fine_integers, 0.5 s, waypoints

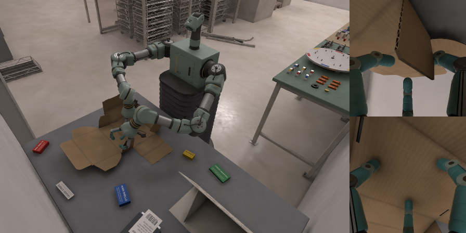R 521 -25 17, 0 1 -100, 1 100 1, 111, tips 0 -63 147, 57 30 147, -53 33 147. L 677 81 65, 53 -35 -77, 21 94 -28, 49, tips 0 33 133, 28 -16 133, -27 -16 133. Base. Camera 1033 838 976, -54 -51 -67, -72 69 5
52059,-2459,1696,180,31405,125,11056,0,-6312,14693,5670,3050,14676,-5275,3323,14667,67656,8099,6487,1532,25044,-4477,4850,0,3280,13291,2821,-1595,13256,-2729,-1582,13260,0,0,0

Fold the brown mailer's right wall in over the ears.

51867,-2686,241,64,31421,-17,11228,0,-6387,14659,5843,3428,14662,-5231,3015,14767,62451,8180,9099,1359,25801,-4582,4783,0,3185,13232,2796,-1589,13245,-2733,-1593,13252,10,11,3
